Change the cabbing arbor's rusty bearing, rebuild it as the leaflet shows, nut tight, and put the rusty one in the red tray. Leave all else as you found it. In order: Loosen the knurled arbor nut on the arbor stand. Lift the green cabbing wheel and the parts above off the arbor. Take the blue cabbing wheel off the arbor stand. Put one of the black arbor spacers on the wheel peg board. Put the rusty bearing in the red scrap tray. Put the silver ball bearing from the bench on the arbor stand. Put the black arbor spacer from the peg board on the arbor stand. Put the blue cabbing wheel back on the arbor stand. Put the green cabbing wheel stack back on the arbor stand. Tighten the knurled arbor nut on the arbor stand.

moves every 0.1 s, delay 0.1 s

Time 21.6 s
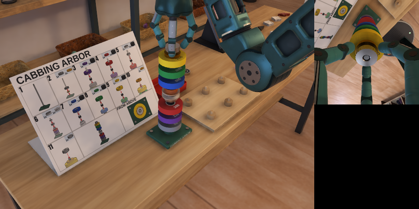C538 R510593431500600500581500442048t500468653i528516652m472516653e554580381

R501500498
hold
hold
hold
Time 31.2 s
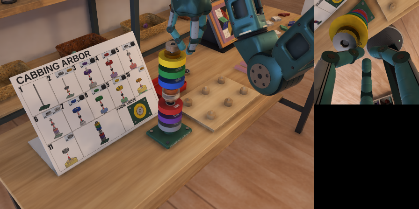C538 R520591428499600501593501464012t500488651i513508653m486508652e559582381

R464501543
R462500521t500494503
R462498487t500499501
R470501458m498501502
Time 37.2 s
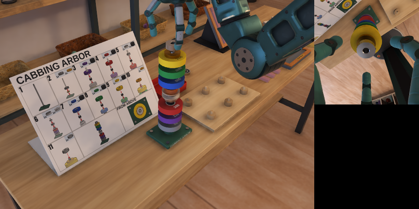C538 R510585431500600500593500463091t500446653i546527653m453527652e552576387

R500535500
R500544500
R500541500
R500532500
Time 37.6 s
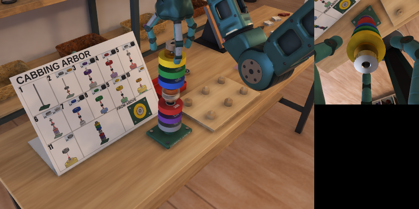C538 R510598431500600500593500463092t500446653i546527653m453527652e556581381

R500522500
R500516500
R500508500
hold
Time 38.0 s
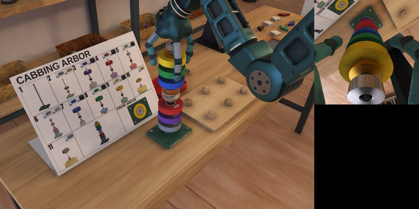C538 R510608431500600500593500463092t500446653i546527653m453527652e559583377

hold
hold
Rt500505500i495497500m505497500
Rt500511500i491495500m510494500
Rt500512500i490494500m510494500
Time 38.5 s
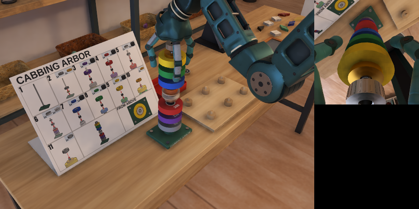C538 R510609431500600500593500463090t500447653i546526653m454527653e559584377

Ri494497500
Rt500504499i494496499m506497499
Rt500510497i487492496m514492496
Rt500516495i479488493m522488493
Rt500517496
R500496500t500516496
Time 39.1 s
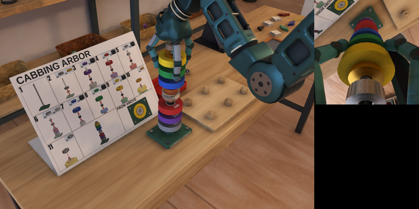C538 R510609431500600500593500463069t500457652i536521652m462522652e559584377

R500489500
R500479500
R500469500
R500459500
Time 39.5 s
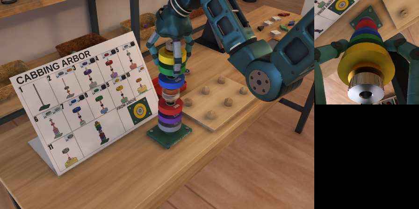C538 R510606431500600500593500463069t500457652i536521652m463522652e559583378

R500452500
R499457497500498500500
R496470492500495500500
R492484483499490500500
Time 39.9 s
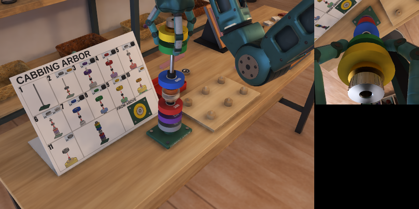C538 R510589430500600501593501464069t500457652i536521652m463522652e554578385

R488493476500485500500
R486500471500482500500
R485505470500482500500
R486514472499482500500
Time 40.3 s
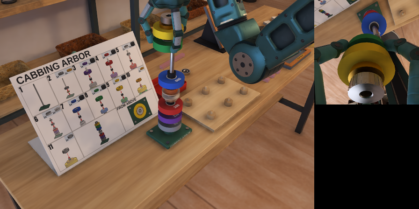C538 R505586422500600501598500482069t500457652i536521652m463522652e551577384

R487527474499483500500
R489540477500485500500
R490547479500487500500
R492550481500488500500
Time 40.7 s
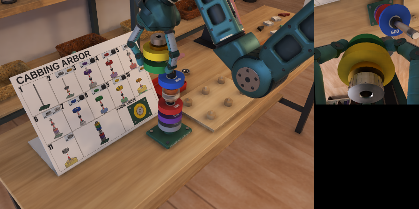C538 R500596411500600501600500506069t500457652i536521652m463522652e552582376

R492551482500488501500
R492551483500489501500
R492551484500490500500
R493552486500492500500
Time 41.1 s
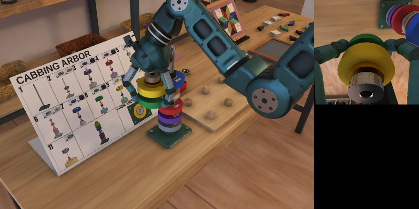C538 R496618404500600500597500523069t500457652i536521652m463522652e558586367

R495553489500493501500
R497554493500495501500
R499554497
R499553499
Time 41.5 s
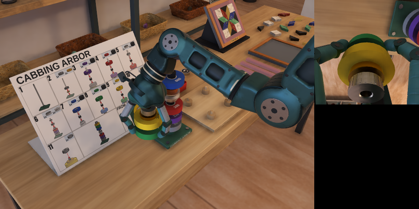C538 R493640399501600500594499533069t500457652i536521652m463522652e561588363

R499551500
R500544501
R501532501
R500520502
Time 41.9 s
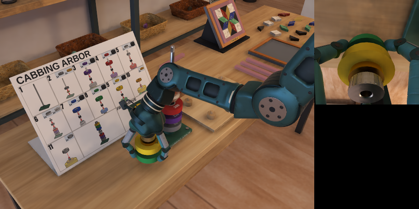C538 R493662399501600500594499533069t500457652i536521652m463522652e559587364

R499512501m520487494
R500507501
Rm520487494
R500499500m520487494
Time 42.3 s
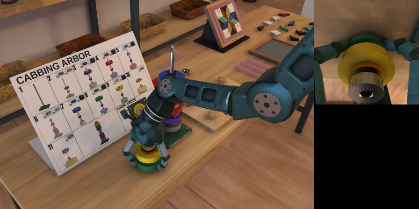C538 R493669399500600500594500533069t500457652i536521652m463522652e557587366

Rm520487494
Rm520487494
R500500500500499500500t500508499i490494498m510493498
R500500500500498500500t500501500i499500500m500500501
R500500500500497500500t500499500i501500500m499500500
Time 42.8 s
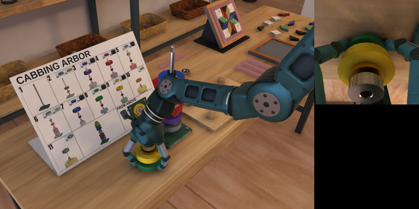C538 R493669399500600500594500534069t500457652i537521652m462522652e557586366

R501500500500497500500t500499500i501501500m499501500
R501497500500499500500t500498500i501501500m499501500
R500493500500502500500t500498500i502501500m498501500
R500484499500503500500t500491500i508504500m493504500
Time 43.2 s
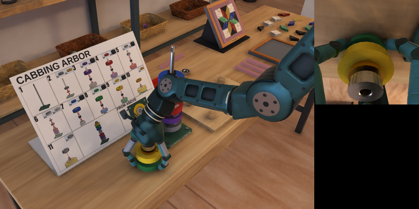C538 R493668399500600501593500536074t500454652i538522652m460523653e557586366

R500473499t500487500i512507500m489506500
R501461500500501500500t500490500m491505500
R500451501
R499447505499502500500
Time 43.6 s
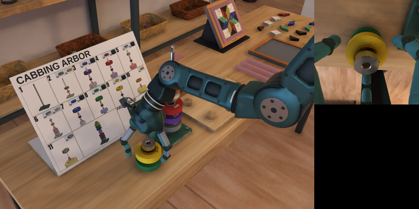C538 R493656399499600501594500533098t500442652i549528652m451529653e560588363

R496447512498504500500
R494448519498506500500
R493449523498507501500
R493449524497507501500
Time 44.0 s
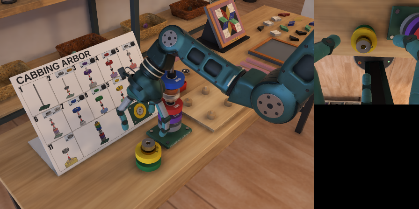C538 R492634404498600499596502527100t500442652i550529652m450529653e559587366

R493449524497507501500
R495450524497508501500
R497454525497509501500
R503463527496511502500
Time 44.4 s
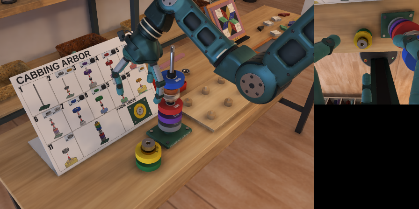C538 R490614414496600495598505517100t500442652i550529652m450529653e553582375

R512475530495514503500
R521487530494516503500
R526496529494517503500
R530504525494518503500
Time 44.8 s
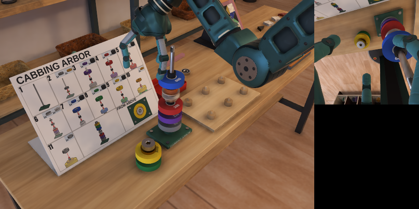C538 R495604426490599489599509496100t500442652i550529652m450529653e553579383

R534510521495518503500
R536514516495517503500
R536517511495515503500
R529520507496512502500
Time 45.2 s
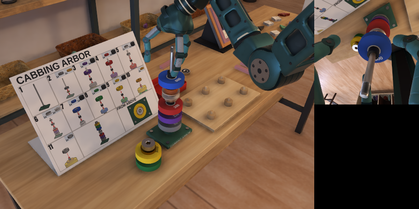C538 R509609434482597485595513471100t500442652i550529652m450529653e561581384

R518522504498507501500
R508522501
R501519500500501500500
R499512500
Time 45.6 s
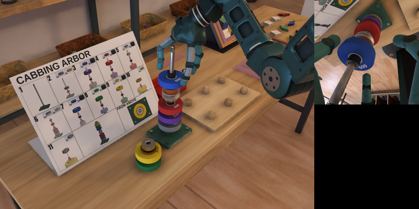C538 R515617435479596483592513462100t500442652i550529652m450529653e567584380

R500505500
hold
hold
R500500500
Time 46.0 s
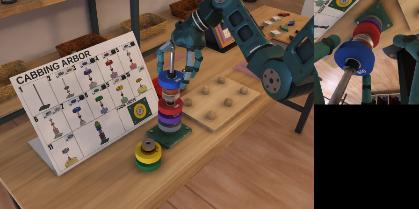C538 R515619435479596484591514462100t500442652i550529652m450529653e568585379

Rt500506500i495497500m505497500
Rt500512500i490494500m510494500
Rt500512500i489494500m510494500
Rt500511500i490494500m510494500
Rt500502500i498499500m504498500
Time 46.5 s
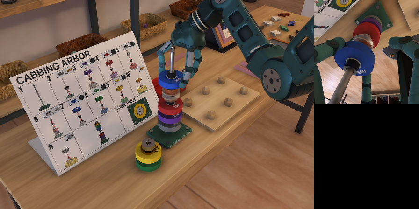C538 R515619435479596484591514462083t500450653i542524652m456526653e568585379

Rt500508498i492495498m513493498
Rt500515497i485491496m521488495
Rt500518496i483490495m523487494
Rt500521496i486492496m525485494
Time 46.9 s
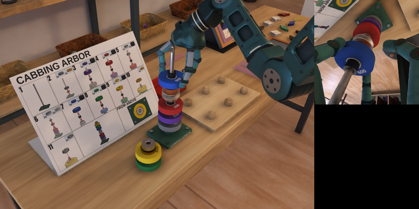C538 R515619435479596484591514462074t500451652i532518651m457525652e568585379

R500499501
R500495501i497498500
R500489500
R500479500
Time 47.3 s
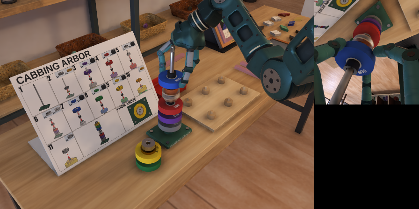C538 R515619435479596484591513462063t500452652i519511647m457525652e567585379

R501469500500499500500
R500459500
R500451500
R500449500
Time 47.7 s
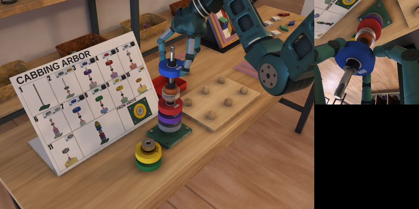C538 R515608435479596484592514463063t500452652i519511648m457525652e566583382

R500454500
R495467498499499500500
R486481494499497500500
R474492489500495500500
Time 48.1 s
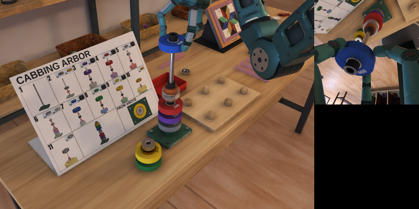C538 R515589435479596484592514463063t500452652i519511648m457525652e563578390

R462499484500492500500
R458507479500491500500
R460517477500491500500
R469528476500492500500
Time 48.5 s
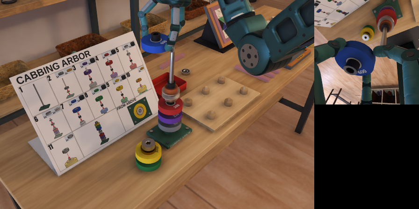C538 R501589429481597482595513472063t500452652i519511648m457525652e555576390

R478538475500493501500
R484544475500494501500
R486546475500494501500
R486545476500494500500
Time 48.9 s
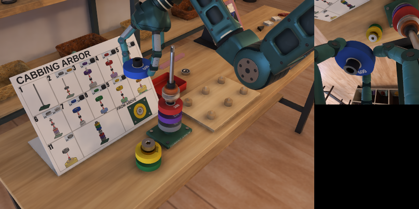C538 R490603419483597480598513482063t500452652i519511648m457525652e553580381

R486546475500494500500
R486546476500495501500
R486546475500495501500
R486545476500495501500
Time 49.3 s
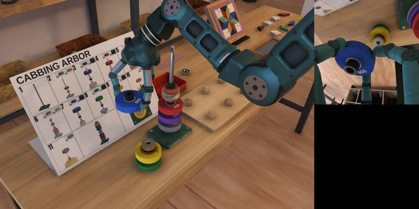C538 R484622409486597478599513490063t500452652i519511648m457525652e555584373

R486545475500494500500
R486545476500494501500
R485545476500494501500
R486545476500495501500
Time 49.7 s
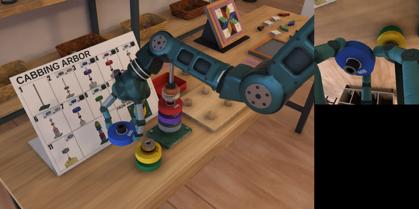C538 R478641399487597477599513499063t500452652i519511648m457525652e554584369

R486545476500495501500
R488543479500495501500
R490539484500496501500
R493530491501498500500
